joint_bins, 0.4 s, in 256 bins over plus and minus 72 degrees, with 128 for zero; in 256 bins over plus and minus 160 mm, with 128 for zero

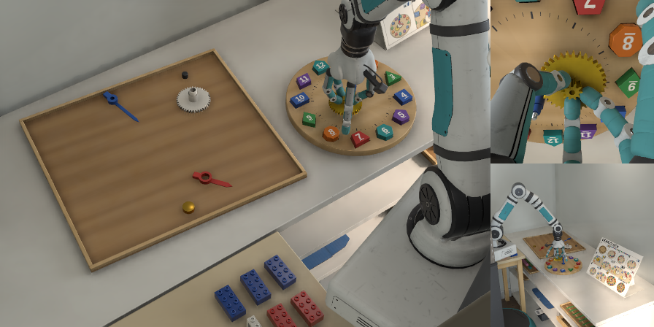R joints 35 27 116 0 36 -52, 442 -271 75, 0 0 -100, 96 29 0, 16, tips 0 -17 146, 89 -29 145, 10 13 146, -9 12 146, -89 -29 145. Torso joints 625. Base. Camera -101 772 1316, 38 -48 -79, -77 -64 2

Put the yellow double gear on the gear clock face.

128 130 128 128 126 129 2 128 128 128 128 128 128 128 128 128 128 128 128 128 128 128 128 128 128 128
